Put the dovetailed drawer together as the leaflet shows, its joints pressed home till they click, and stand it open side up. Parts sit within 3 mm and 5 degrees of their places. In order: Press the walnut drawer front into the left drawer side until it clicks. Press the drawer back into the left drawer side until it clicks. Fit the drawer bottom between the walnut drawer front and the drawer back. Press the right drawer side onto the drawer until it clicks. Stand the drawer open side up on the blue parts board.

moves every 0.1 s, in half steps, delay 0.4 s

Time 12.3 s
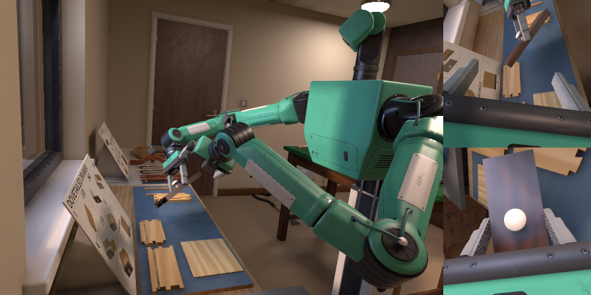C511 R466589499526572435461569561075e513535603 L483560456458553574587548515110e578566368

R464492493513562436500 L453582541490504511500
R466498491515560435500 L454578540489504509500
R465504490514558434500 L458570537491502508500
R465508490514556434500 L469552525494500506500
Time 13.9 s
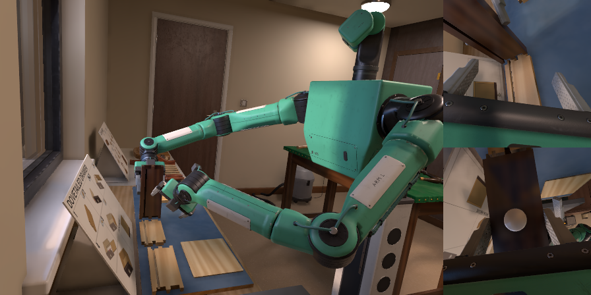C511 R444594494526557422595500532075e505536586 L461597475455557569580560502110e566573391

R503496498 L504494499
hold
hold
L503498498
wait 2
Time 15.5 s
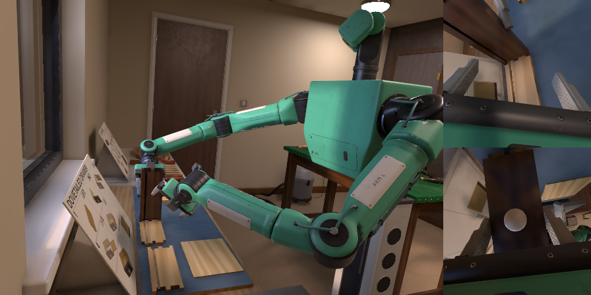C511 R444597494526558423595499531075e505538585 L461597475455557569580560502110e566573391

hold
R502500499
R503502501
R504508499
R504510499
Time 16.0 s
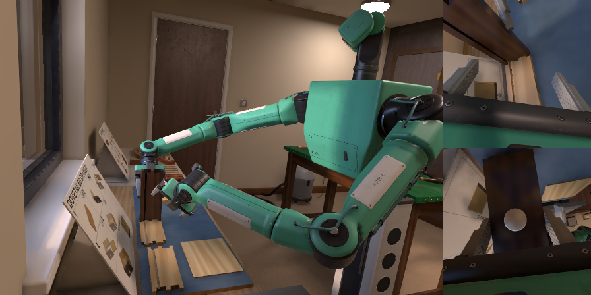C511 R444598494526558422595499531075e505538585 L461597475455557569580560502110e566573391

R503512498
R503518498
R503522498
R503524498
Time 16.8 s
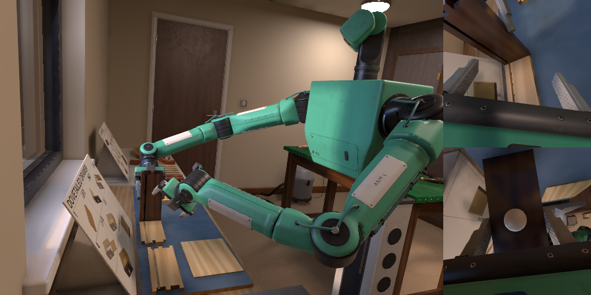C511 R444600495526556422595500531075e505540584 L462596475455557569580560502110e566573391

R503496498
R503484498
R503476498
R504474499
hold
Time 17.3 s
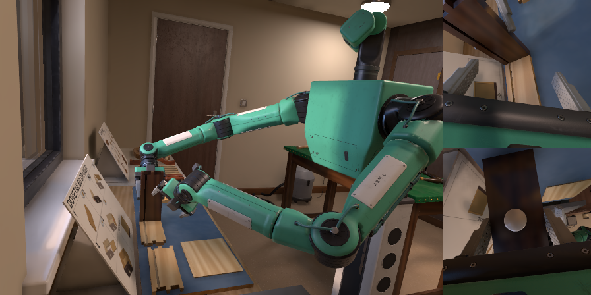C511 R444600495526557422595500531075e505540585 L461597475455557569580560502110e566573391

hold
R503496498
hold
R503496498498500501500
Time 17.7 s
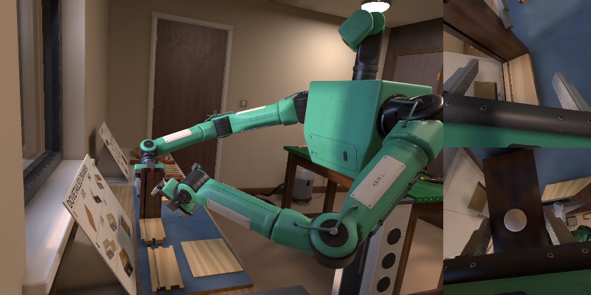C511 R444596494526558423595499531075e505538586 L461597475455557569580560502110e566573391

hold
R503500501
R503504501e492498488
R503508498e494502487
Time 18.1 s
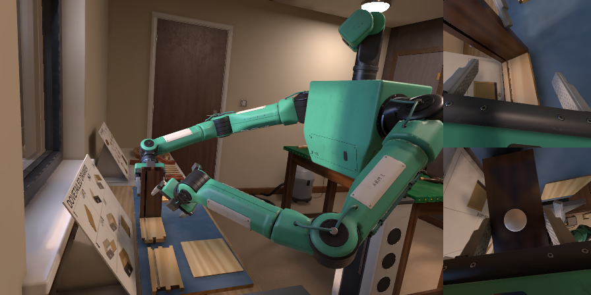C511 R444596494526558423595499531075e505538586 L461597475455557569580560502110e566573391

R502510499
R502510499
R503506498500500500517
hold
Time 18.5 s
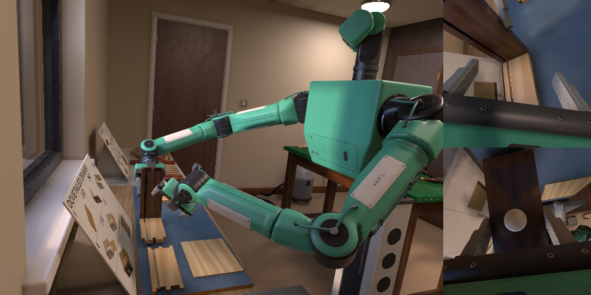C511 R444597495526557422595500531075e505538586 L461597475455557569580560502110e566573391

hold
R503498501
hold
hold
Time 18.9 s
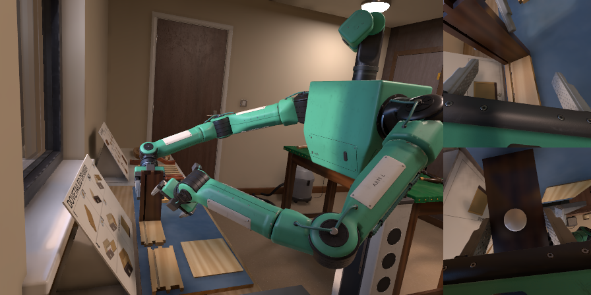C511 R444600494526557422595500531092e505539585 L461597475455557569580560502110e566573391

hold
R499490510 L506500487498496494484
R495480522 L506506470495492482500
R489462541 L510514446488488467500
R483448559501496502500 L514520424483482456500e482468480
R485436565503490505500 L516522408479474449500e480464480
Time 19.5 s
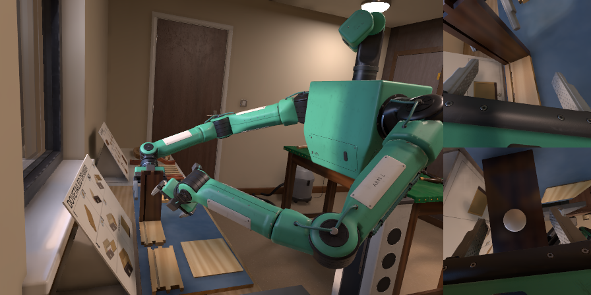C511 R444600495526557422595500531092e505539585 L461597474455557569580560502108e566573391

R493426559507484510500 L517522402477470446500
R504418550510476515500 L517520402474470450500
R514414539515466519500e489442505 L517518412473472455500
R523412523518458520500e482438490 L513512436479478468500
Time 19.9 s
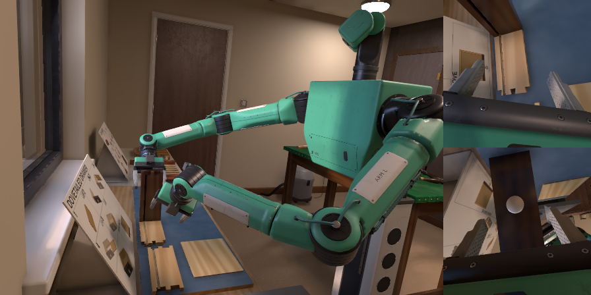C511 R440589507527559424594501535092e506533591 L464601458468577555594532510094e563566385

R531412504519452521500 L511506462488486482500
R540422481518450520500 L507502481495494492500
R549430461517450515500
R552444444515454512500
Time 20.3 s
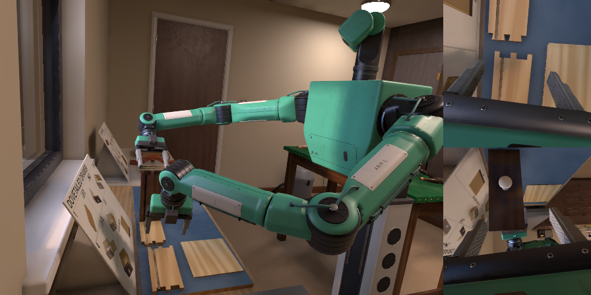C511 R442571516536570438582508556092e504521594 L467605440487593535596503527094e559558382

R553456434514458510500
R554466426512462507500e474472435 Le496498505
R554474422508464504500
R552480418508468504500
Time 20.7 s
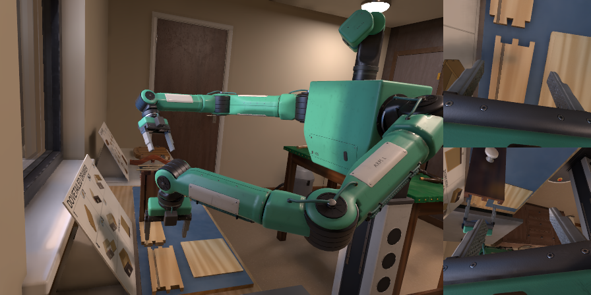C511 R452556509544581462555509583092e500511588 L467606438490594533595500530094e558557382

R552484418507472503500
R550488419506474501500
R544492425504478499500e486490423 Le494500506
R533494445503484501500
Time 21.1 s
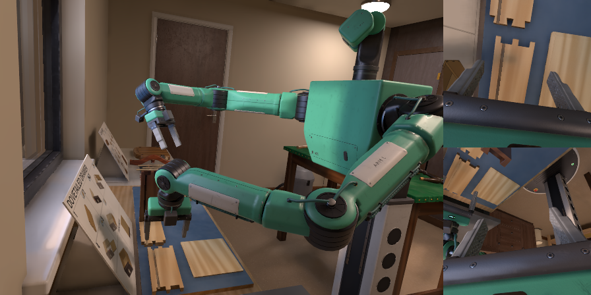C511 R461551495548585479532505594092e497507578 L467606438490594533595500530094e558557382

R521494467501490502500
R512496485
hold
hold
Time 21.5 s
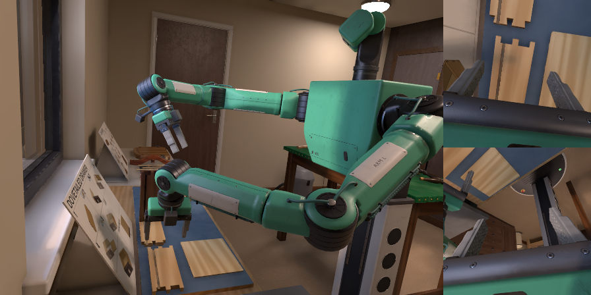C511 R471549477550586493513500599092e492504560 L467606438490594533595500530094e558557382

hold
hold
hold
hold
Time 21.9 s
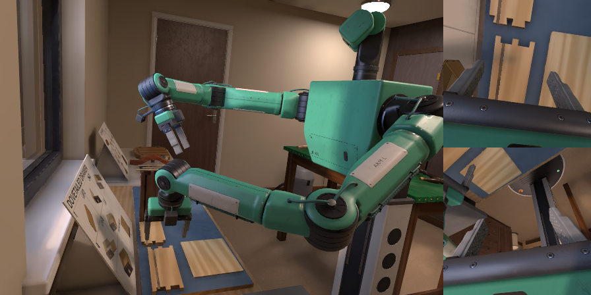C511 R473549475550587494511500599092e492504559 L467606438490594533595500530094e558557382

R502500503
hold
R503498501
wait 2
L499506496
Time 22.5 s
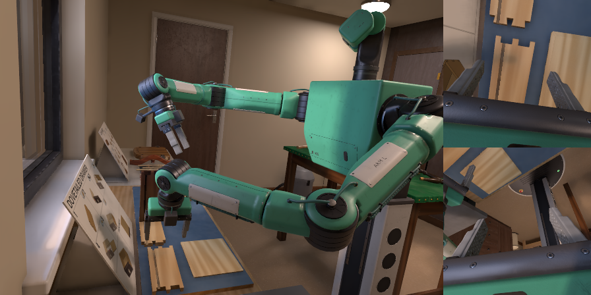C511 R472549475550587494512500599092e492505559 L467606438490594533595500530094e558557382

L495518492500498500500
L492540496
L493558500
L497558502
L499544503
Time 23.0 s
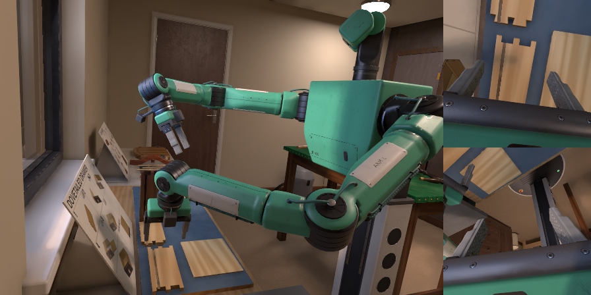C511 R473549475550587494512500599092e492504559 L466608437490594533595500530094e558558383

L503526501
L503512501
hold
hold
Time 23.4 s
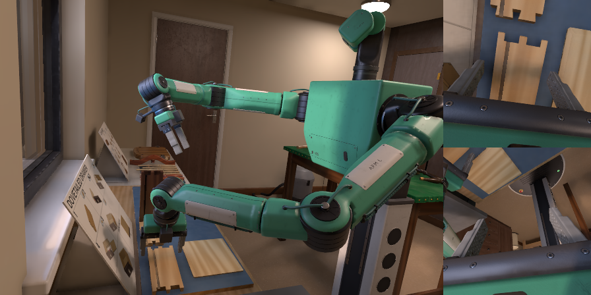C511 R472549475550587494512500599092e492504559 L465619437490594533595500531094e558560386

hold
L502498499500500500460
L502498499500500500460
L503498501500500500460
L503498501500500500460
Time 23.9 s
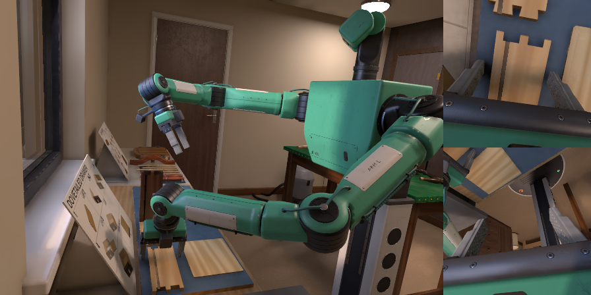C511 R472549475550587494512500599092e492504559 L465622438489594533595500531094e558561388

L503498501500500500490
L503498501500500500490
L503498501500500500490
hold
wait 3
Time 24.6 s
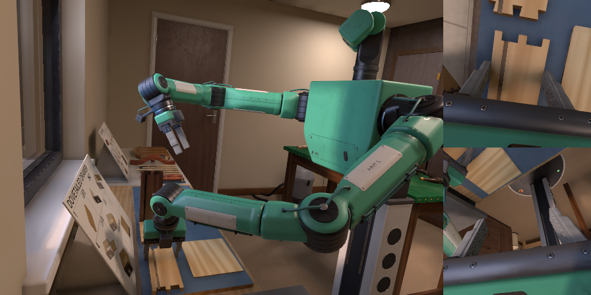C511 R473549475550587494512500599092e492504559 L465622437490594533595500531075e558561388

L502486499
L503472501
L506450501498504504500
L512436507494512506500
L524434518492530513500e499486484
L536442534485550522500
L547448543480566528500
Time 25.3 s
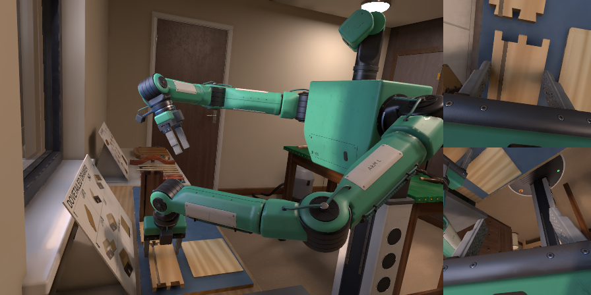C511 R472549475550587494512500599092e492504559 L465618438490594533595500530075e558561387

L553452549476576530500
L556456549474578529500
L557456551473578528500
L556454549470578524500
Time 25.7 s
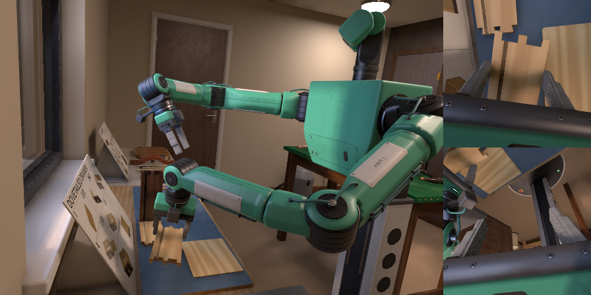C511 R473549475550587494512500599092e492505559 L471605443485595527599515501075e559557382

L556454549469578523500e479466502
L557454551467578522500e475464509
L556454549465578520500
L553456549465576516500
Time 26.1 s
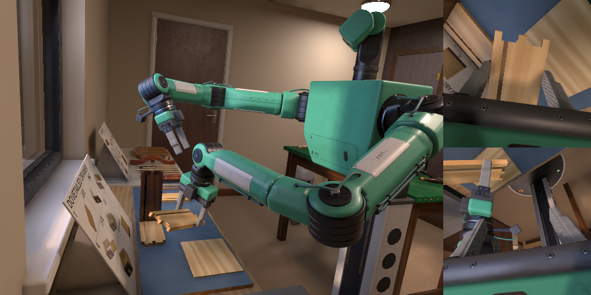C511 R473549475550587494512500599092e492504559 L483595454478596518576529442075e558551377

L548460545467568515500
L538470532475550509500
L525480520484532505500
L513490508492514503500
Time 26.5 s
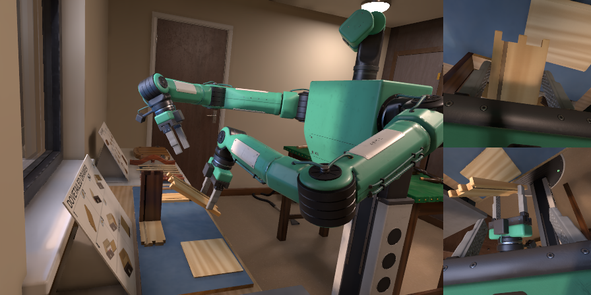C511 R473549475550587494512500599092e492504559 L495585465470595509523516404075e553542377

L504496502498504501500
L503498501
hold
R504500499
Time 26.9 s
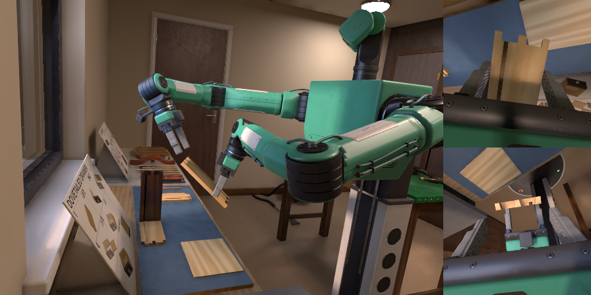C511 R472549475550587494512500599092e492504559 L502580472466594504489500401075e547533381

R507508500
R516518502
R527534504502500499500
R534550504503500501500
R534552504
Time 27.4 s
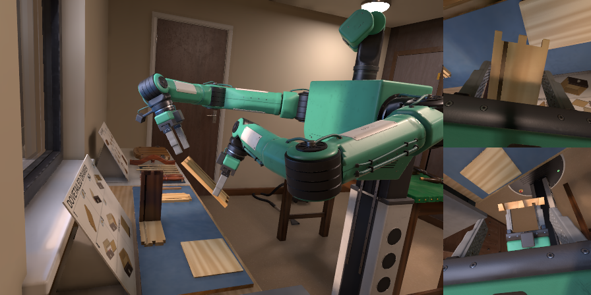C511 R473549475550587494512500599092e492505559 L502580472466594504488500401075e546533382

R530542502
R520528501
R512514500
R506504498
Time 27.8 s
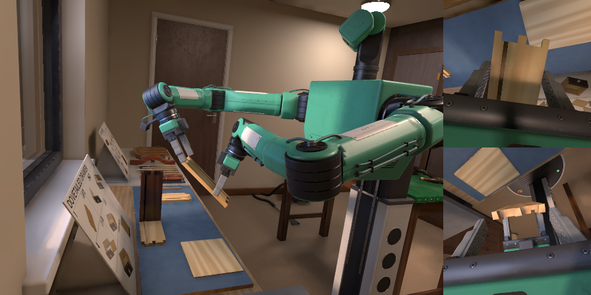C511 R478558476550587495512499599092e493510562 L502580472466594504488500401075e546533382

hold
R503498498500500500460
R503498498500500500460
R503498501500500500460
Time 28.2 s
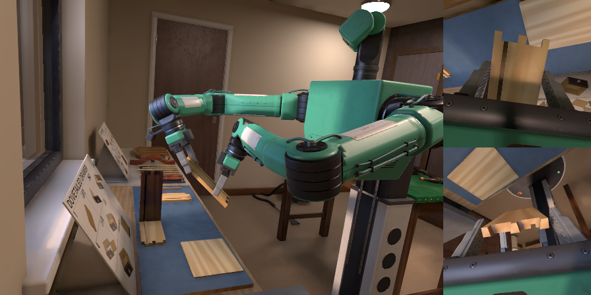C511 R481564476550587495512499599092e493512564 L502580472466594504488500401075e546533382

R503498501500500500490
R503498501500500500490
R502498499500500500490
hold
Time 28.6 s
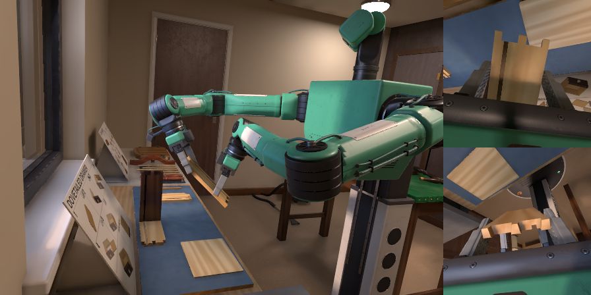C511 R482564476550587495512499599076e493512563 L502580472466594504488500401075e546533382

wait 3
L503498498501500502517
hold
hold
R504496499
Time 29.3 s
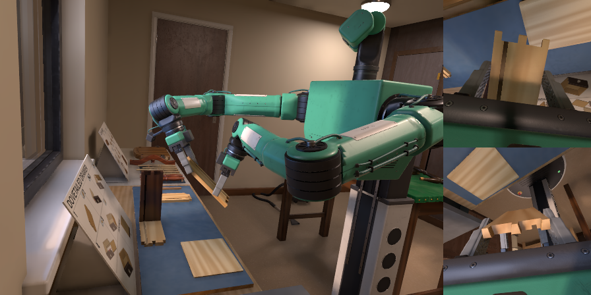C511 R481564476550587495512499599075e493513563 L502580472466594504488500401075e546533382

L504490499
L509478499
L518458498
L523436495
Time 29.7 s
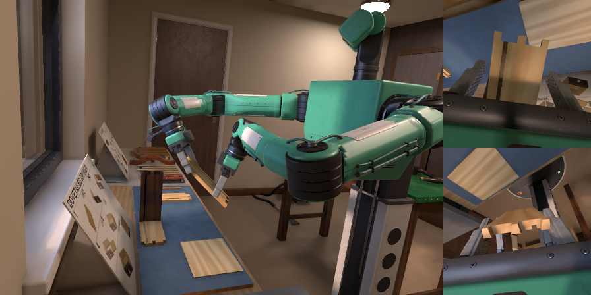C511 R481564476550587495512499599075e493513564 L502580472466594504488500401092e547533381

L516444487498500504500e499476491
Re498494494 L498478479497500509500e507494486
L477520469495500515500
L458554461495500518500
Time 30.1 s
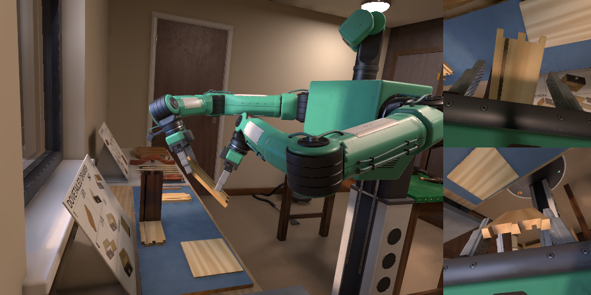C511 R482564476550587495512499599075e493513564 L505571471466594504488500401092e546528380

R501502497498496501500 L451570458494500520500
R496502493491486504500 L450572461494500520500
R490502488479470509500 L458562465495500518500
R481504482468452514500 L472544475494500513500
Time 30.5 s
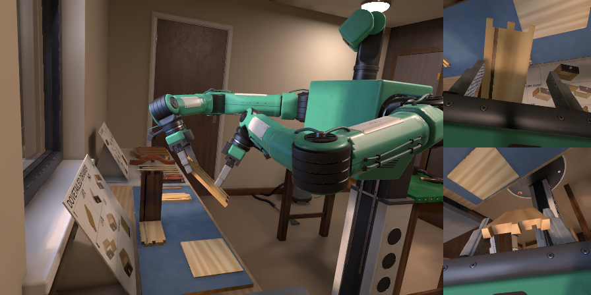C511 R482564476550587495512499599075e493511563 L500574465456590501488496401092e549529376

R474504474462438518500 L486526483496500508500
R469508470459432522500 L496508493
R466512470460432526500e499512484
R468510469459430529500
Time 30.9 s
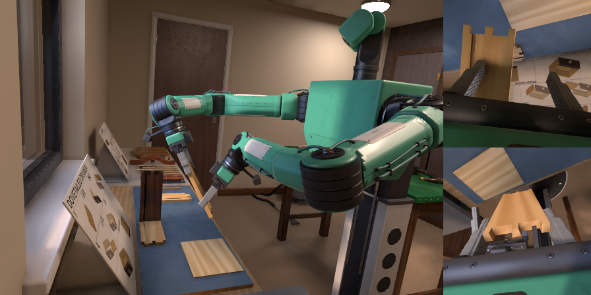C511 R479566474545589492496511599076e493513563 L491586459446584499489491401092e552534373

R468508469462428530500 L503498501
R468510469466428532500
R466512470468428535500
R466510470469428537500e499508484
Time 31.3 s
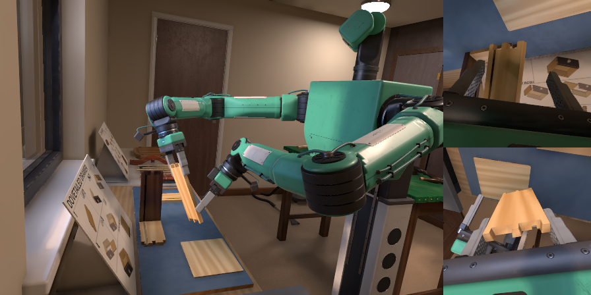C511 R471568468535592485444534576075e493516560 L490588457444583498489490401092e553535373

R469510470474428536500
R470510472476432537500
R475518476482442531500
R482524483488460522500
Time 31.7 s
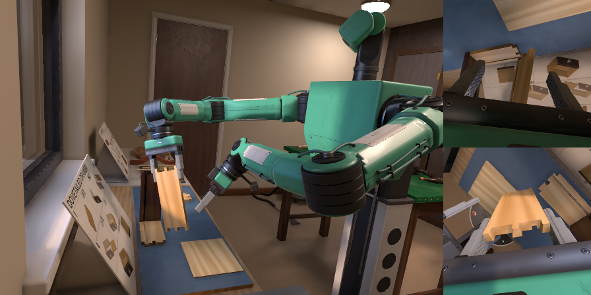C511 R463571461522594476407528524075e493520557 L490588457444583498489490401092e553535373

R492526491492478513500
R501520497496490505500
R502510499
R503504501
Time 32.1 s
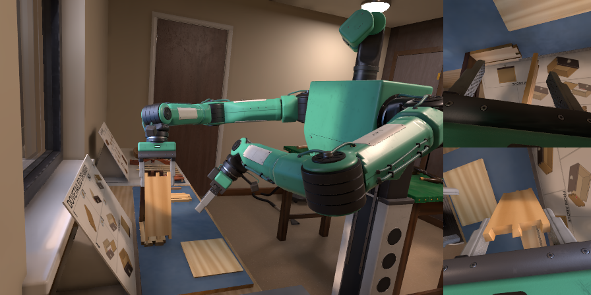C511 R457575455512594469403504475075e493522555 L490588457444583498489490401092e553535373

R503500501
hold
hold
R504492502504500502500
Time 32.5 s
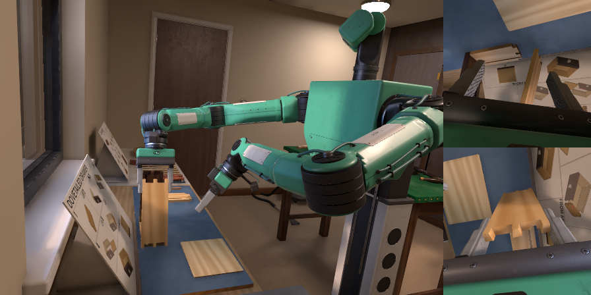C511 R456579454511594468405500468075e494525554 L490588457444583498489490401092e553535373

R503488505509502503500
R503486508516502506500
R503488512524502508500e494468473
R503494515527502509500e495468470
R502500513524502508500
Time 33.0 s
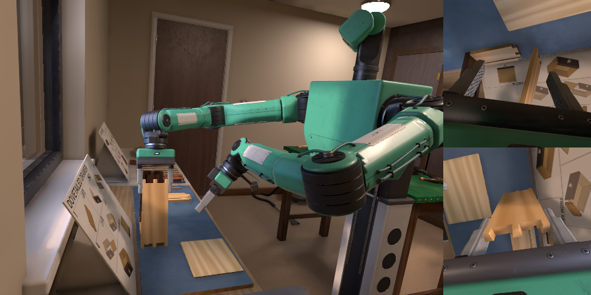C511 R456578455510595470405500468075e493524553 L490588457444583498489490401092e553535373

R502504511520502506500
R502506506512500504500
R502504503506500501500
hold
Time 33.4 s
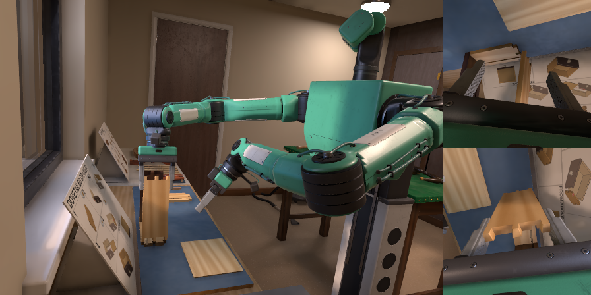C511 R456577457505599484405500470075e492519550 L490588457444583497489490401092e553535373

hold
hold
R503500501
R503506501499500503500
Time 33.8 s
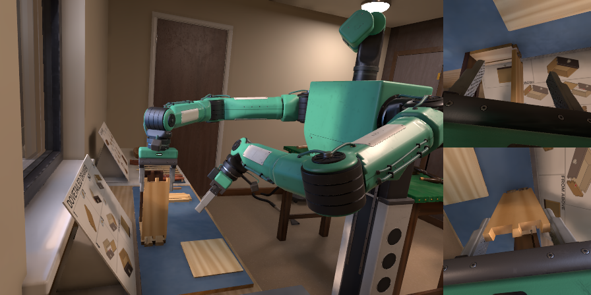C511 R456579458502600495404500471075e492517546 L490588457444583498489490401092e553535373

R503510501
R503510501
R502510499
R502510499
R503508501
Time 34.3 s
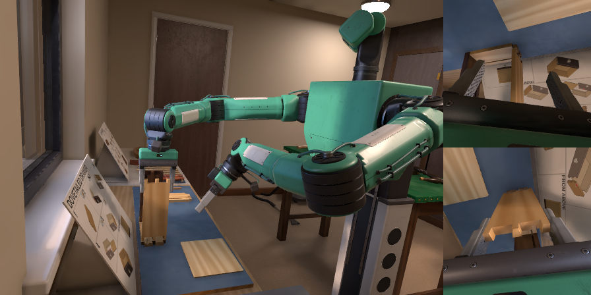C511 R456580459501600495404500471075e492518546 L490588457444583498489490401092e553535373

R503504501
hold
hold
R503500501
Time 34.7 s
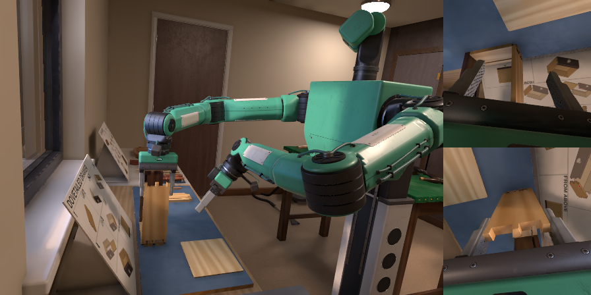C511 R456583458501600495404500471075e492519546 L490588457444583498489490401092e553535373

R503504501
R503508501
R503510501
R503514501
R503520501
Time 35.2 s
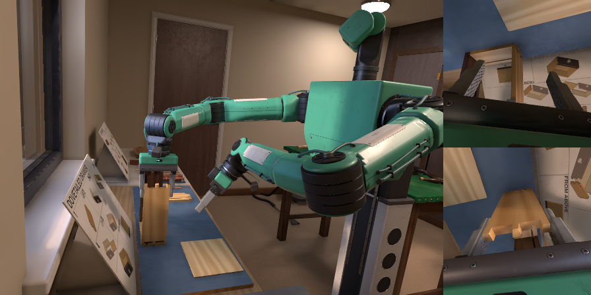C511 R456584458501600495404500471075e492520546 L490588457444583498489490401092e553535373

R503522501
R500526500
R503524501
hold
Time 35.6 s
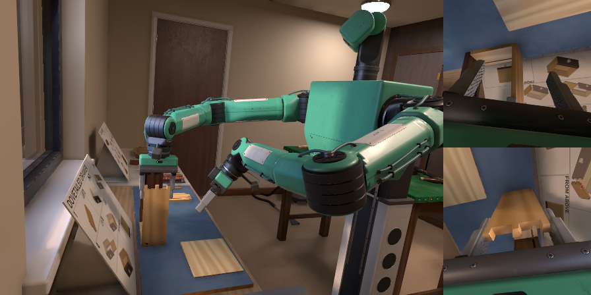C511 R456584458501600495404499471075e492521546 L490588457444583498489490401092e553535373

R503518501
R504510499
R504498499
R504486502
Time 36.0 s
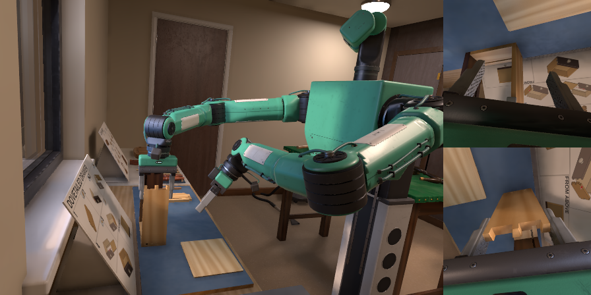C511 R456585458501600494404500471075e493521546 L490588457444583498489490401092e553535373

R504478502e498484497
R504474502
hold
hold
